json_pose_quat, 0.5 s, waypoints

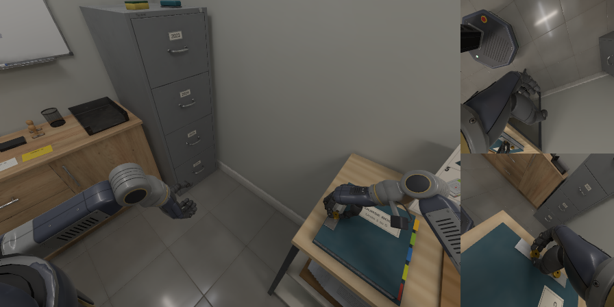R 492 -264 48, 0 -1 -100, 40 92 -1, 14, tips 10 32 123, 24 59 125, 6 64 126, -10 41 57, -22 41 52. L 445 217 102, 84 -34 -43, 43 -9 90, 47, tips 15 -16 124, 21 -78 125, 4 -78 125, -13 -78 122, -28 -80 109. Base. Camera 114 16 595, 74 14 -66, 19 -98 0
{"right": {"position": [0.492, -0.264, 0.048], "rotation": [0.000, -0.206, -0.979, 0.005], "gripper": 0.014, "thumb": [0.010, 0.032, 0.123], "index": [0.024, 0.059, 0.125], "middle": [0.006, 0.064, 0.126], "ring": [-0.010, 0.041, 0.057], "little": [-0.022, 0.041, 0.052]}, "left": {"position": [0.445, 0.217, 0.102], "rotation": [0.454, 0.683, 0.498, 0.280], "gripper": 0.047, "thumb": [0.015, -0.016, 0.124], "index": [0.021, -0.078, 0.125], "middle": [0.004, -0.078, 0.125], "ring": [-0.013, -0.078, 0.122], "little": [-0.028, -0.080, 0.109]}, "base": [0.000, 0.000, 0.000]}

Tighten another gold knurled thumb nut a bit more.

{"right": {"position": [0.493, -0.264, 0.046], "rotation": [-0.002, -0.499, -0.867, 0.000], "gripper": 0.000, "thumb": [0.017, 0.054, 0.115], "index": [0.021, 0.047, 0.120], "middle": [0.006, 0.049, 0.120], "ring": [-0.010, 0.042, 0.056], "little": [-0.021, 0.041, 0.052]}, "left": {"position": [0.446, 0.218, 0.101], "rotation": [0.454, 0.683, 0.499, 0.279], "middle": [0.004, -0.077, 0.126], "little": [-0.028, -0.081, 0.109]}}
